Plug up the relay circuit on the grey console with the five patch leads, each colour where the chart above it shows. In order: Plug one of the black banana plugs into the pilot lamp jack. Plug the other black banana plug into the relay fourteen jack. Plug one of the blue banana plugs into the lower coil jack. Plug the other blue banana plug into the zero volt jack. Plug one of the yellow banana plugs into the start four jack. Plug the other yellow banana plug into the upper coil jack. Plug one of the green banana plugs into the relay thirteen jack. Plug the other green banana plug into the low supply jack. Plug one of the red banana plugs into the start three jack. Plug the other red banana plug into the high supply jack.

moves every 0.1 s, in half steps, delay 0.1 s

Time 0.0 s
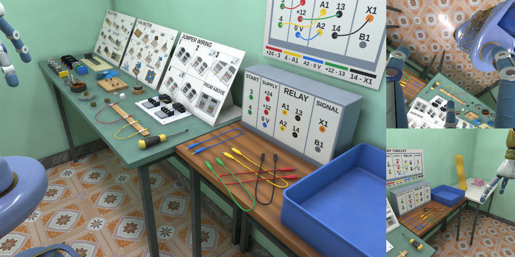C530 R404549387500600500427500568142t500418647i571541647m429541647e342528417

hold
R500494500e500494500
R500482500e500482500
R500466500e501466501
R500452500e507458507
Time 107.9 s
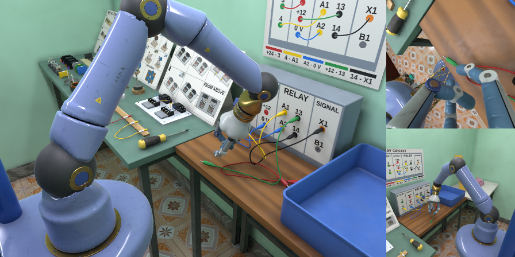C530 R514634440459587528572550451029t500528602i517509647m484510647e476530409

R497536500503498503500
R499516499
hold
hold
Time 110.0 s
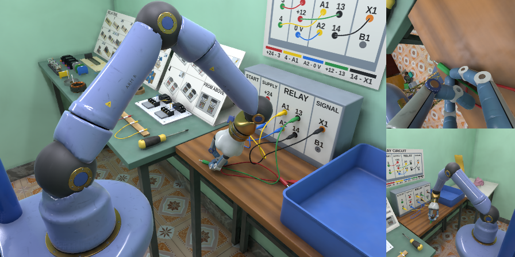C530 R510645442456586527572552454014t500528602i507503643m492503643e480536413

Rt500500499m507501497
hold
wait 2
Ri485492490m515493490
hold
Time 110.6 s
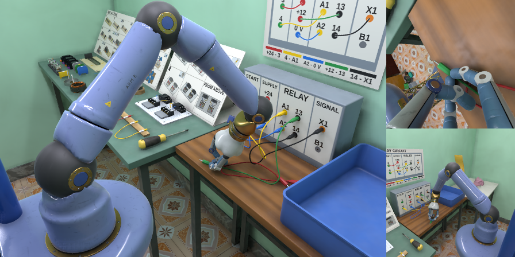C530 R510645442456586527572552454014t500528601i508504643m492503643e480536413

Rt500500501i485493490
Ri485497491m515498491
Ri485499492
hold
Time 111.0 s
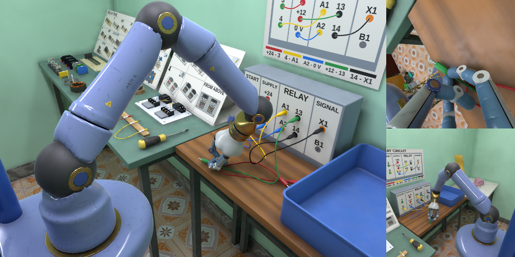C530 R510645442456586527572552454013t500528602i507499642m492499642e480536413

hold
hold
hold
R500486500500500497500
R500470500
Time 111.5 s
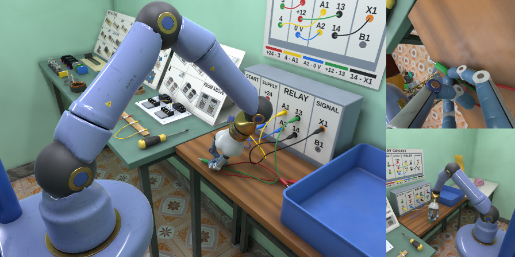C530 R510645442456586527572551454013t500528602i507499642m492499642e479535413

R503444503498504494500
R508422509495512491500
R513414518488528492500
R518418524481544493500
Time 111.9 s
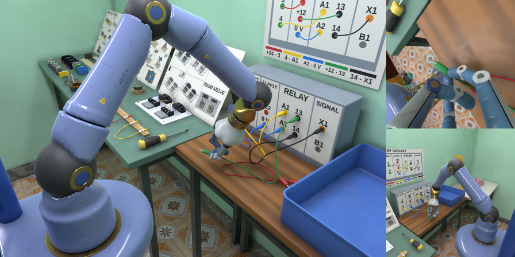C530 R512632443463589528572546448013t500528602i507499642m493499642e471527409

R522432528479554495500
R524446527479562495500
R525458528480566496500
R527464530483570496500e465496515
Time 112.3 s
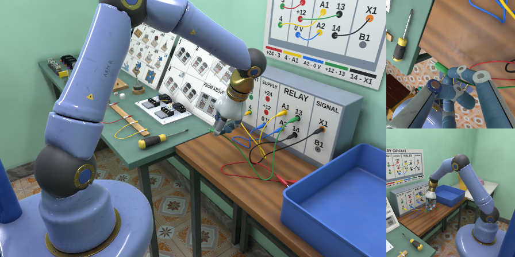C530 R517618449477594526544534417013t500528602i507499642m493499642e462523409

R528472529486572496500e466500519
R528476529488572495500
R531480529492572494500
R531484529495574494500
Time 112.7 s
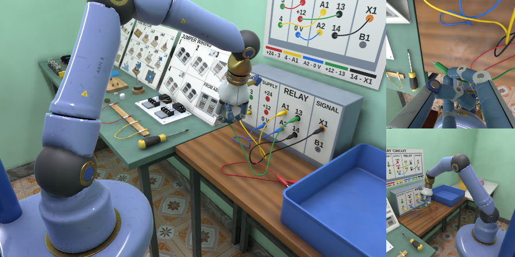C530 R524612455493597525496524403013t500528602i507499642m493499642e456523413

R532488530499574496500
R534494532502572493500
R536498532505572493500
R538504533506570492500
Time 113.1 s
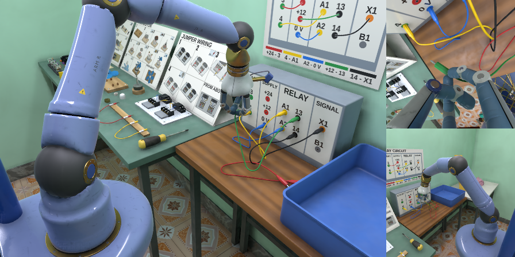C530 R531610461510597524448525418013t500528602i507499642m493499642e453527419

R543514539509564489500
R546526542509552486500
R546536539506532486500
R539542535502512487500
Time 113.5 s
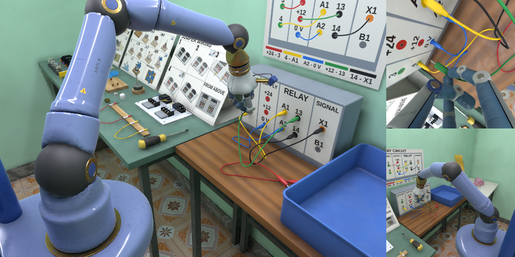C530 R541614469526594521421534448013t500528602i507499642m493499642e452535429

R527536521501502489500
R514524509500500492500
R505512503
hold
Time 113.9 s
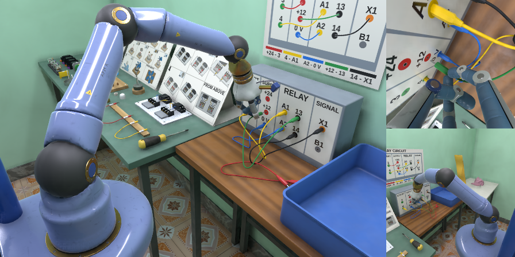C530 R547620474533592521422539451013t500528602i507499642m493499642e453539432

hold
hold
R501500501501500499500
R505500503
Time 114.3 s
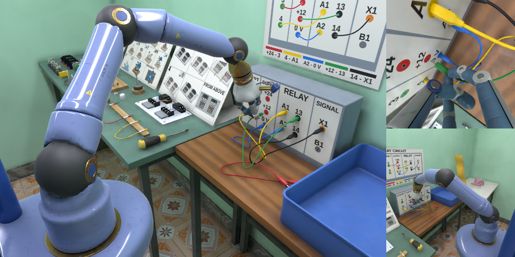C530 R547621474534592521422540451013t500528602i507499642m493499642e453539432

R505500503
R505500503
R504498504
R505498503
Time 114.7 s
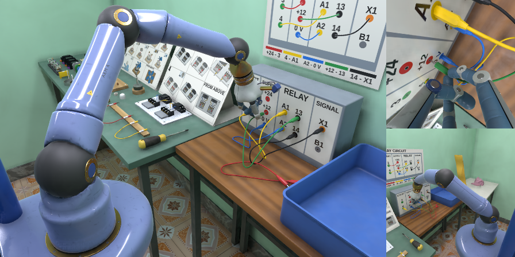C530 R548620475534592521422540451013t500528602i507499642m493499642e454540433

R505498503
R505498503
hold
hold
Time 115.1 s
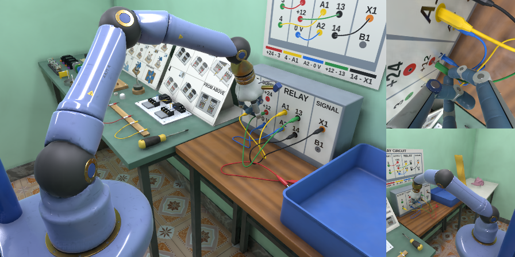C530 R549620475534592521422540451013t500528602i507500642m492500642e455541433

hold
R505498503
R508498506
R509498508
R511498509
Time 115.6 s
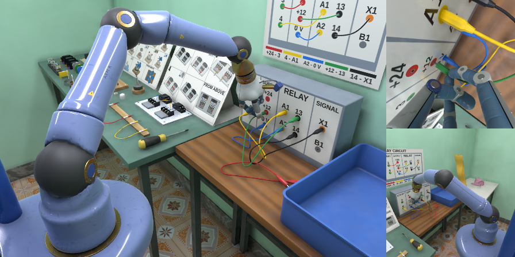C530 R550620476534592521422540451013t500528602i507502643m492502642e456542433

R508498506
hold
hold
hold
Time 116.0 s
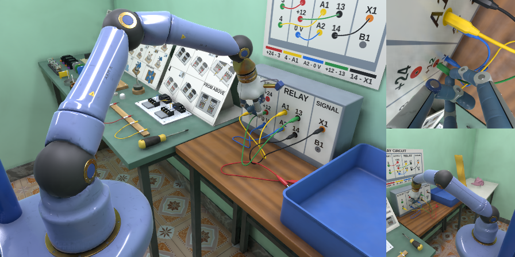C530 R550619476534592521422540451013t500528602i507503643m492503643e457542433

R508498506
R514498509
R516498512
R518496514t500500498m515493490
